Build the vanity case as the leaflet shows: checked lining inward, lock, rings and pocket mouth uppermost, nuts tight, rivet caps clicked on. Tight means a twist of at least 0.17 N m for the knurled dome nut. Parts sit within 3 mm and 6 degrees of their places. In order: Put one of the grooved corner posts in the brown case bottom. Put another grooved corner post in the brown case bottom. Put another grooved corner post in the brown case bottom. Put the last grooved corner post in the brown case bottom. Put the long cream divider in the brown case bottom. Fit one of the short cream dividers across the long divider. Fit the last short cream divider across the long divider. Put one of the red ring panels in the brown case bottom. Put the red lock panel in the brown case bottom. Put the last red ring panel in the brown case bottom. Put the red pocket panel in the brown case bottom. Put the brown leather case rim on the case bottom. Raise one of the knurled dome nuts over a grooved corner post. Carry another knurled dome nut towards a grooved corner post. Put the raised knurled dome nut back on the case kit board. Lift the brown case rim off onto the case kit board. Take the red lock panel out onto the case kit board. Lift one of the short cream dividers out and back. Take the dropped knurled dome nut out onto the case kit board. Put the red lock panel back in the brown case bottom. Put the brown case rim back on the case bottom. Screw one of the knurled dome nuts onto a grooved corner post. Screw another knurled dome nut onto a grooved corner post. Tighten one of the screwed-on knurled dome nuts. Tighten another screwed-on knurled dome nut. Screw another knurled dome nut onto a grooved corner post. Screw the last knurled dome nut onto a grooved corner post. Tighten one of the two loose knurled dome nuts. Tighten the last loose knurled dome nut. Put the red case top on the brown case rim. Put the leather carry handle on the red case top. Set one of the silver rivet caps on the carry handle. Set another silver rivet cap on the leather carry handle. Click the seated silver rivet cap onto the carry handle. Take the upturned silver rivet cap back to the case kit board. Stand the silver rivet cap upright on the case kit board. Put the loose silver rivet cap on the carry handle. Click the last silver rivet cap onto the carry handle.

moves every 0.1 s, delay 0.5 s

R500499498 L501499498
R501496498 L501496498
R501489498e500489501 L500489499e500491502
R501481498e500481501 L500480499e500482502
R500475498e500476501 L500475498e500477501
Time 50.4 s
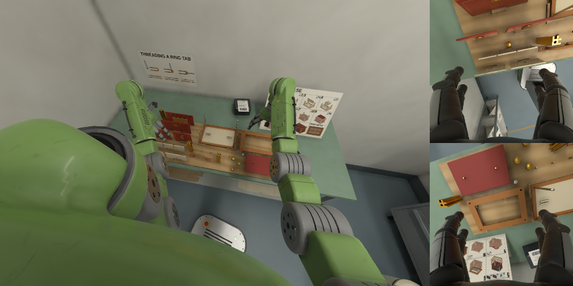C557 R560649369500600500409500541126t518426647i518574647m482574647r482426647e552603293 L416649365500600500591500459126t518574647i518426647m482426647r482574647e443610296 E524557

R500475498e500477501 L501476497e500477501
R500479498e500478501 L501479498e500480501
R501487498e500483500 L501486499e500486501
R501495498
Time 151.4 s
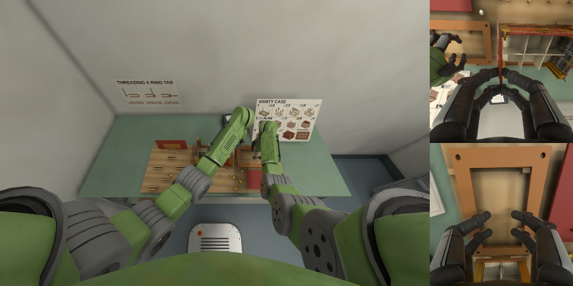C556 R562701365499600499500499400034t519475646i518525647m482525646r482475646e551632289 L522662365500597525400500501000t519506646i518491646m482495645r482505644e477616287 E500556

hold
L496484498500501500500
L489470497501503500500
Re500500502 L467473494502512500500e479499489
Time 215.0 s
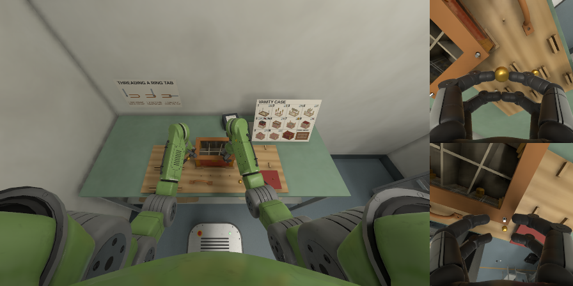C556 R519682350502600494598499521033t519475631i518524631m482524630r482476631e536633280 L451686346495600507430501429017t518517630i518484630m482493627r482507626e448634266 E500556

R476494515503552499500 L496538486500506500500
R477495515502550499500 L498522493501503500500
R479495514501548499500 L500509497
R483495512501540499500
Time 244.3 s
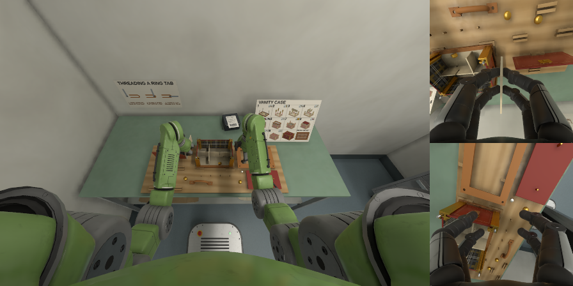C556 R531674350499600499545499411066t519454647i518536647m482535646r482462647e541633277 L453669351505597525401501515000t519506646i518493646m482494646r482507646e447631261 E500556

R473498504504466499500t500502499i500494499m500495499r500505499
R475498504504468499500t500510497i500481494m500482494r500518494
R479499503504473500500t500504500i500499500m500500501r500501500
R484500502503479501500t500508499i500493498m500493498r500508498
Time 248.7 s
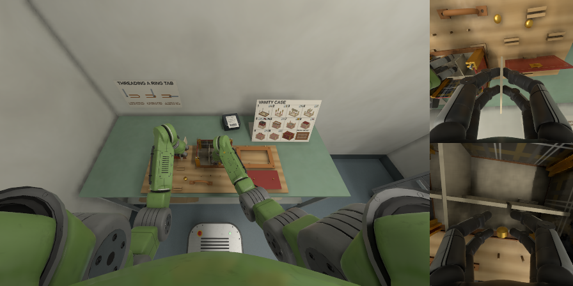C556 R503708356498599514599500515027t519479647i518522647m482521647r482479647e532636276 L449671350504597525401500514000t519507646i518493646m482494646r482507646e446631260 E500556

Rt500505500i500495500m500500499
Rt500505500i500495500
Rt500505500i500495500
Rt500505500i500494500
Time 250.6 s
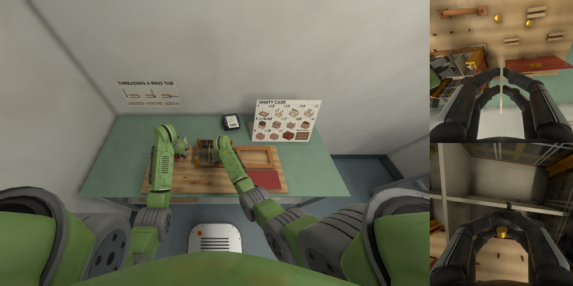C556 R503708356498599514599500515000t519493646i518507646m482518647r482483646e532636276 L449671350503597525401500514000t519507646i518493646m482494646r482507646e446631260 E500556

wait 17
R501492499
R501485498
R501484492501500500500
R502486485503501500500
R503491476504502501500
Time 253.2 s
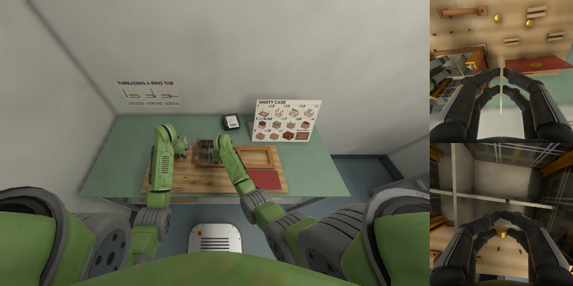C556 R503703354498599515599500515000t519493646i518507646m482518646r482483647e533636274 L449671350504597525401500514000t519507646i518494646m482494646r482507646e446631260 E500556

R508501471517509500500
R510501474521511500500
R510502478523512500500
R510503481524512499500
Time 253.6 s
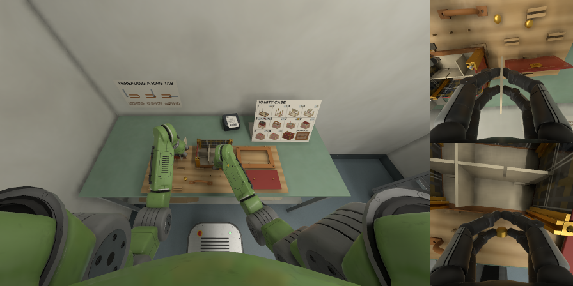C556 R505700341497597525599500510000t519493646i518507646m482518646r482483647e539641256 L449671351504597525401500514000t519507646i518494646m482494646r482507646e446631261 E500556

R509503483524513498500
R508503485523513497500
R508504485523512495500
R507505486523511494500
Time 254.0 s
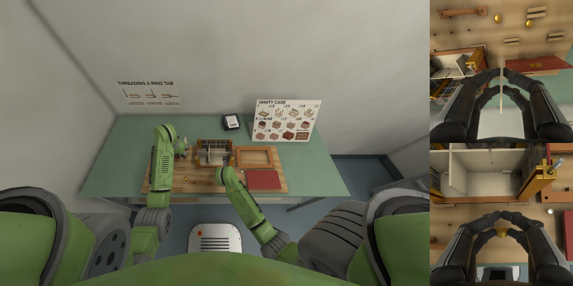C556 R509700332503586552600500495000t519493646i518507646m482518646r482483647e551642236 L449671351504597525401500514000t519507646i518494646m482494646r482507646e446631261 E500556

R506507487522510494500
R504510491521507494500
R502512493519504494500
R500511495515502495500
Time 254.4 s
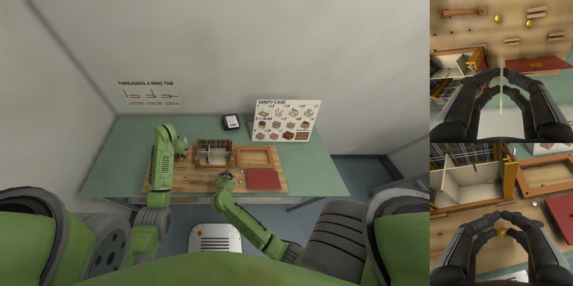C556 R513701326519563575597499476000t519493646i518507646m482518646r482483647e560642233 L449671351503597525401500514000t519507646i518494646m482494646r482507646e446631261 E500556

R499509497510501496500
R499505499505500498500
R500501499
hold
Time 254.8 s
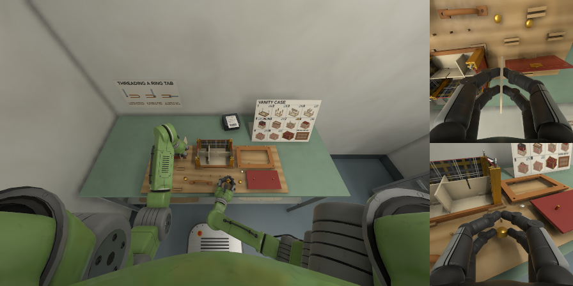C556 R515704322532536588594500466000t519493646i518507646m482518646r482483647e556644239 L449671351503597525401500514000t519507646i518494646m482494646r482507646e446631261 E500556

hold
hold
hold
hold
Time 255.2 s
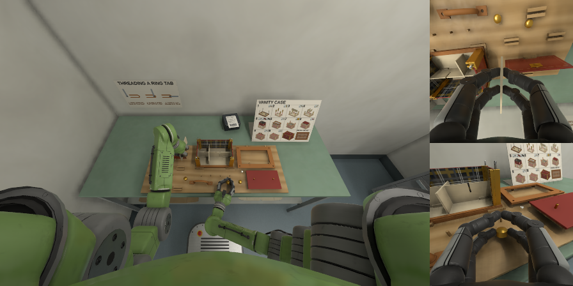C556 R515707321533526591594500466000t519493646i518507646m482518646r482483647e552645242 L449671351503597525401500514000t519507646i518494646m482494646r482507646e446631261 E500556

hold
hold
hold
hold
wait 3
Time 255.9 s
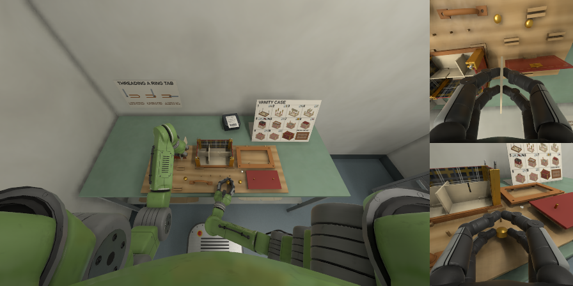C556 R515707321533526591594500466000t519493646i518507646m482518646r482483647e552645242 L449671351503597525401500514000t519507646i518494646m482494646r482507646e446631261 E500556

hold
R500503499
R500505498
R500505498
R501504499
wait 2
R500500499t500497500i500502500m500498499r500502499
Rt500488501i500511501m500503500r500496500
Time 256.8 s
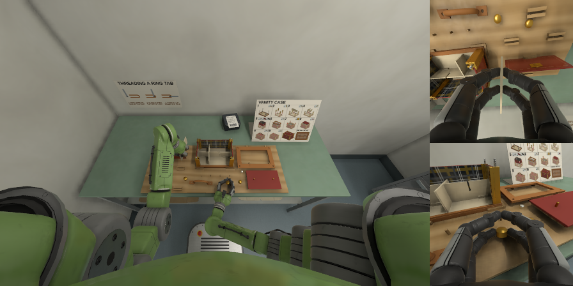C556 R515708321533526591594500466000t519493646i518507646m482518646r482483647e551645242 L449671351503597525401500514000t519507646i518494646m482494646r482507646e446631261 E500556

Rt500483501i500517501m500507500r500492500
Rt500485500i500516500m500507500r500492500
Rt500492500
Rt500497500i500505500m500502500r500498500
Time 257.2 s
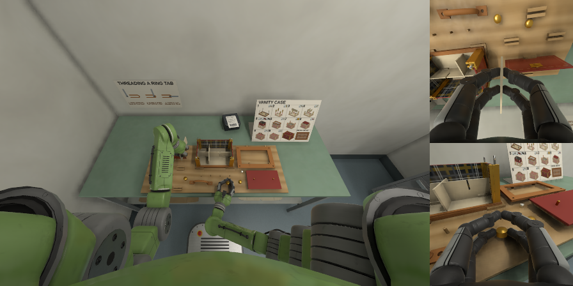C556 R515709321533526591594500466000t519493646i518507646m482518646r482483647e551645242 L449671351503597525401500514000t519507646i518494646m482494646r482507646e446631261 E500556

hold
hold
hold
hold
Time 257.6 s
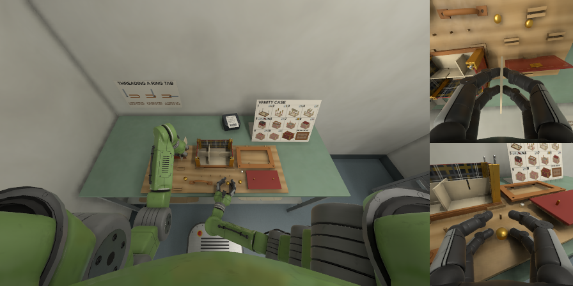C556 R515709321533526591594500466031t519476646i518523646m482525646r482475646e551645242 L449671351503597525401500514000t519507646i518494646m482494646r482507646e446631261 E500556

R500499499
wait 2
R501499499
hold
R500498499
R500493499
R500488499
R500484499
R500483499
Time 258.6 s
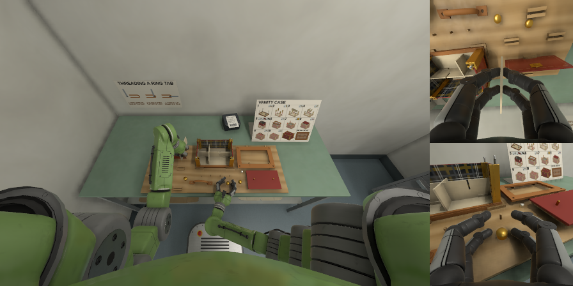C556 R515709321533526591594500466034t519475647i518525647m482525646r482475646e551645242 L449671351503597525401500514000t519507646i518494646m482494646r482507646e446631261 E500556

R501489499
hold
R500499499
hold
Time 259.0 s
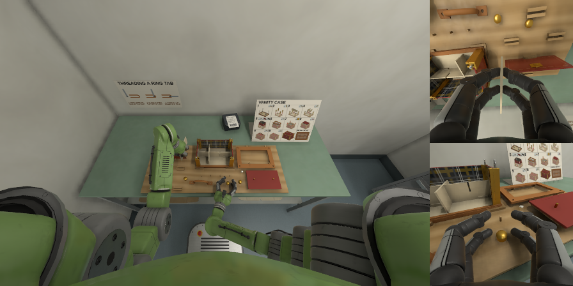C556 R515705321533526591594500466034t519475647i518525647m482525646r482475646e553645241 L449671351504597525401500514000t519507646i518494646m482494646r482507646e446631261 E500556

hold
hold
R510488510493508503500
R521474521484517507500
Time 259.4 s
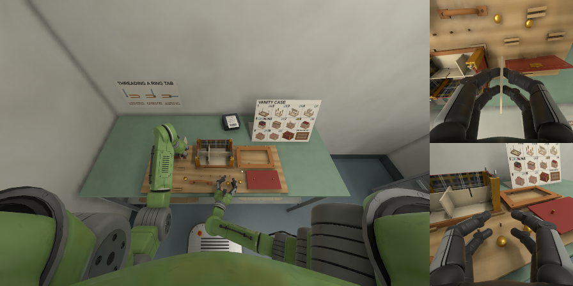C556 R515702321533526591594500466034t519475647i518525647m482525646r482475646e555645241 L449671351503597525401500514000t519507646i518494646m482494646r482507646e446631261 E500556

R531462531478524513500
R536457536476528516500 L503499499i500539469r501466478
R535459535478526517500 L516498501500499500500
R531467532482523517500 L532497503500498500500
R530487530484523518500 L549497505500497500500
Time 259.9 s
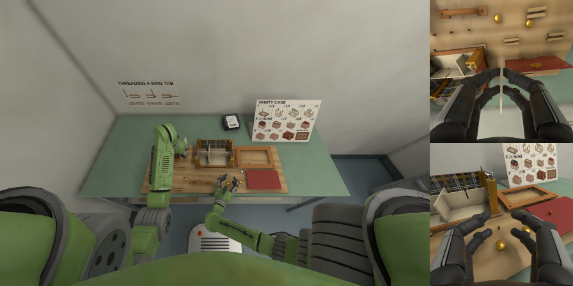C556 R519697326542537583589500455034t519475647i518525647m482525646r482475646e555644239 L449671351504597525401500514000t519507646i518494646m482494646r482507646e446631261 E500556

R532508531485524520500 L561497506500496500500
R538524536486527525500 L566499506500495500500
R544532540487530529500 L565502505500496499500
R545533540490530531500 L565504506501496499500
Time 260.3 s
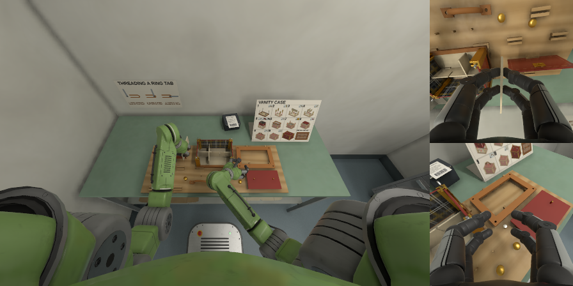C556 R533684338553567552570500429034t519475647i518525647m482525646r482475646e547643242 L454670351503597525401500513000t519507646i518494646m482494646r482507646e447631262 E500556

R541530536494528530500 L562507505501496499500
R532522526498522523500 L547517503500497499500
R521514516500514515500 L529527501500498499500
R508506506501507507500 L512528499
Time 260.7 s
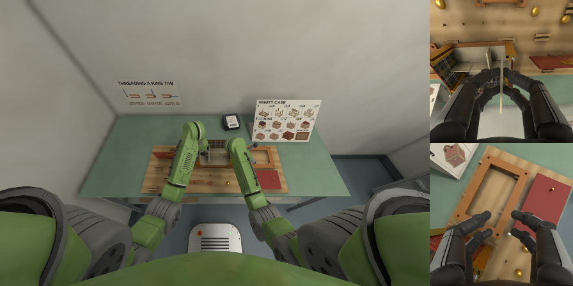C556 R549692353534593512533500406034t519475647i518525647m482525646r482475646e540639270 L482670354501597525400499506000t519507646i518494646m482494646r482507646e455630269 E500556

L502521498
R498498498501500500500 L497511498
L497503499
hold
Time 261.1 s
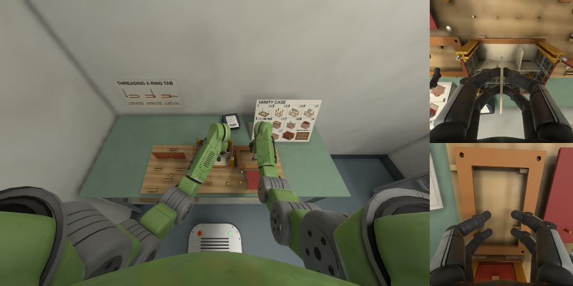C556 R561703364502600499501499400034t519475647i518525647m482525646r482475646e549631288 L501678355499597525400499501000t519507646i518494646m482494646r482507646e462630274 E500556

hold
R500500499
hold
R498499498 L498499499
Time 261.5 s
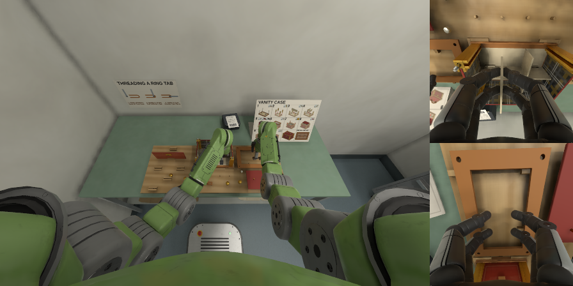C556 R563703365500600500499500400034t519475647i518525647m482525646r482475646e551631290 L503684356500597525400500501000t519507646i518494646m482494646r482507646e464631274 E500556

R497499498
L498499499
hold
hold
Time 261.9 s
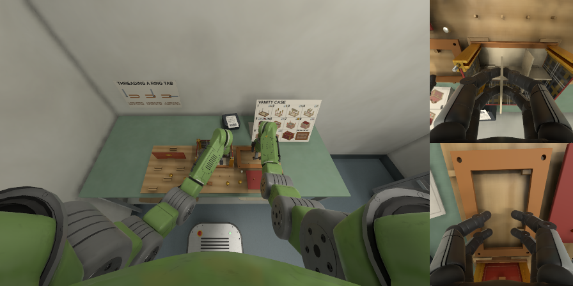C556 R562703365500600500499500400034t519475647i518525647m482525646r482475646e550631289 L503684356500597525400500501000t519507646i518494646m482494646r482507646e463631274 E500556

hold
L500500500
L500500502
L500500503501500500500
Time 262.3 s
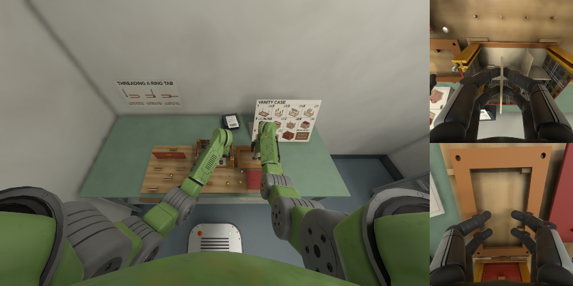C556 R562703365500600500499500400034t519475647i518525647m482525646r482475646e551631289 L503684356500597525400500501000t519507646i518494646m482494646r482507646e463631274 E500556

hold
L499500500
L499502499
L499504499
L500504499
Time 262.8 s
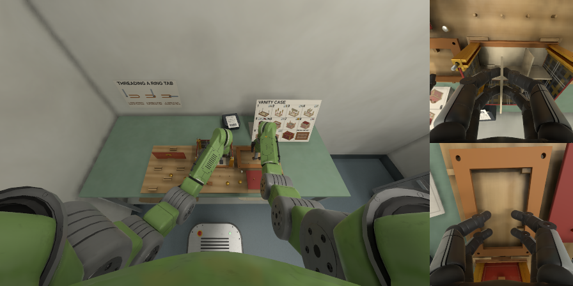C556 R562703365500600500499500400034t519475647i518525647m482525646r482475646e551631289 L503684357500597526400500501000t519507646i518494646m482494646r482507646e463631275 E500556

L499504499
L499505499
L499505499
L500504499
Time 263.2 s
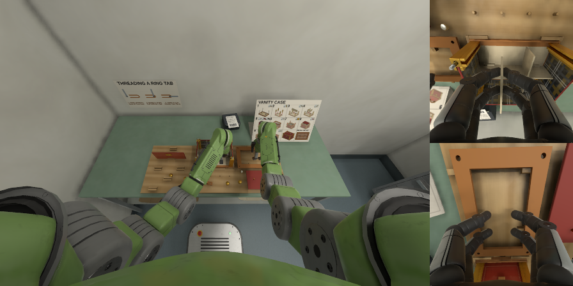C556 R562703365500600500499500400034t519475647i518525647m482525646r482475646e551631289 L503685357500597526400500501000t519507646i518494646m482494646r482507646e463631275 E500556

L499504499
L499504499
L499504499
L499504498
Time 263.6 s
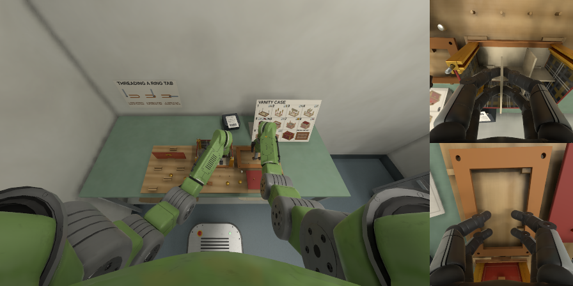C556 R562703365500600500499500400034t519475647i518525647m482525646r482475646e551631289 L503688357500597526400500501000t519507646i518494646m482494646r482507646e463632274 E500556

L499505498
L499505499
L500504500
L500504499
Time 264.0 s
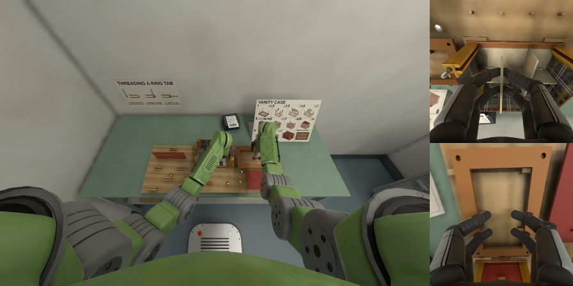C556 R562703365500600500499500400034t519475647i518525647m482525646r482475646e551631289 L503690357500597526400500501000t519507646i518494646m482494646r482507646e463632274 E500556

L499505498
L499505499
L499504499
hold
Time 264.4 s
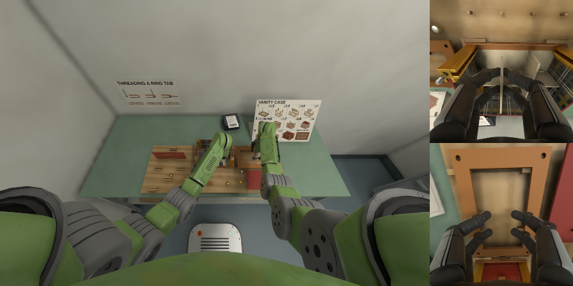C556 R562703365500600500499500400034t519475647i518525647m482525646r482475646e551631289 L503692357500597526400500501000t519507646i518494646m482494646r482507646e463633274 E500556

hold
L499501499
L500508499
L500514499
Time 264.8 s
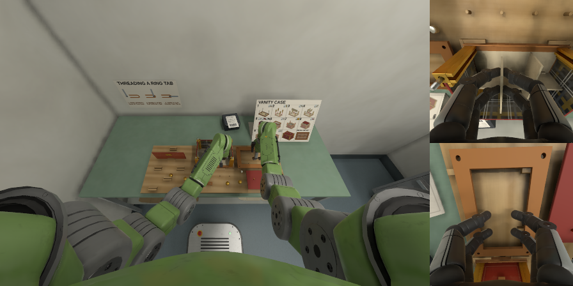C556 R562703365500600500499500400034t519475647i518525647m482525646r482475646e551631289 L503694357500597526400500501000t519507646i518494646m482494646r482507646e463633274 E500556

L500514499
L500510499
hold
L499501498
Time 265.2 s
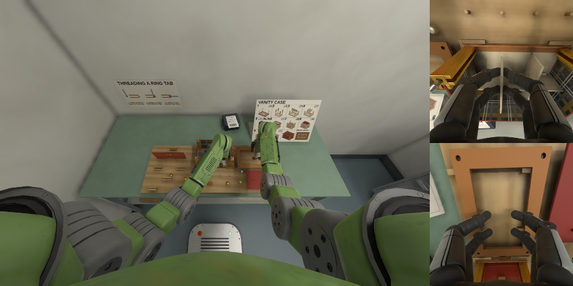C556 R562703365500600500499500400034t519475647i518525647m482525646r482475646e551631289 L503696357500597526400500501000t519507646i518494646m482494646r482507646e463633274 E500556

hold
hold
Lt499480489i501531479m501528483r501473485
Lt500493497i500512495m500510496r500490496
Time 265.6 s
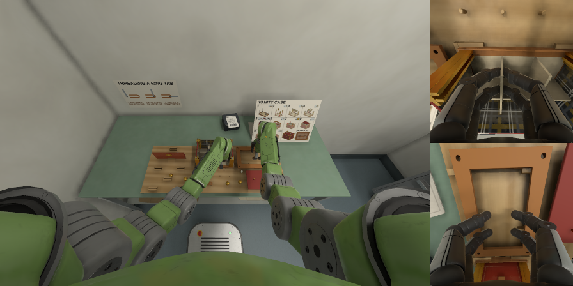C556 R562703365500600500499500400034t519475647i518525647m482525646r482475646e550631289 L503701357500597526400500501000t519507646i518494646m482494646r482507646e463634275 E500556

Lt500501500i500499500m500499500r500501500
Lt500501500i500499500m500499500
Lt500501500i500499500m500499500r500501500
Lt500502499i500499499m500499499r500502499
Lt500505499i500494499m500494499r500505499
Lt500509500i500491500m500490500r500509500
Lt500506500i500492500m500492500r500507500
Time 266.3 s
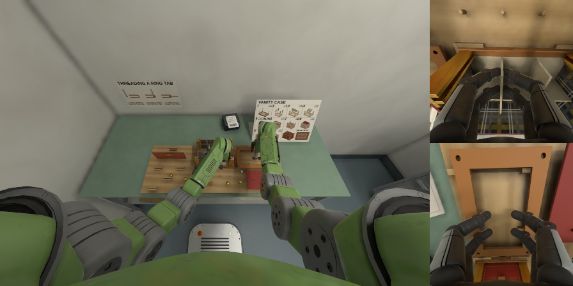C556 R562703365500600500499500400034t519475647i518525647m482525646r482475646e551631289 L503701357500597526400500501002t518509647i518491647m482491647r482509647e463634275 E500556

Li500496501m500496501r500504501
Li500499500
hold
L500498500
hold
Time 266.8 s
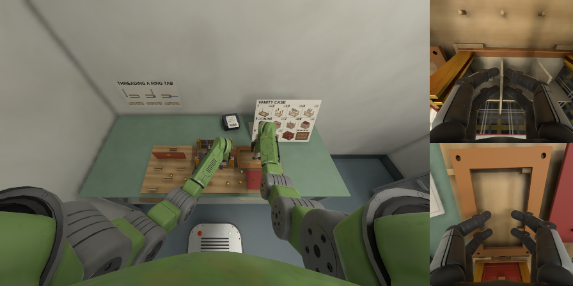C556 R562703365500600500499500400034t519475647i518525647m482525646r482475646e551631289 L503701357500597526400500501014t518516646i518485646m482485646r482515646e463634274 E500556

L499496499
L499484499
L497471499500501500500i500499500m500499500
L486463500499506500500
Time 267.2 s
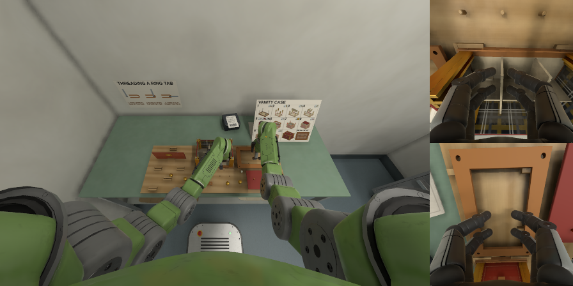C556 R562703365500600500499500400034t519475647i518525647m482525646r482475646e551631289 L503701357500597526400500501018t518517646i518483646m482483647r482517647e463634275 E500556

L473463500499512501500
L455469502498521502500
Re500500502 L440477503498528502500e477493496
L434481503498531503500
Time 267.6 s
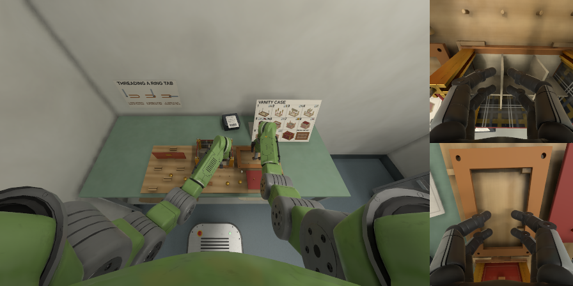C556 R562703365500600500499500400034t519475647i518525647m482525646r482475646e550631289 L503694357501597526400500502018t518517646i518483646m482483647r482517647e463633274 E500556

L432484503498532503500
L432490503499532504500
R500499499 L432497503499532504500
L433503503500532504500
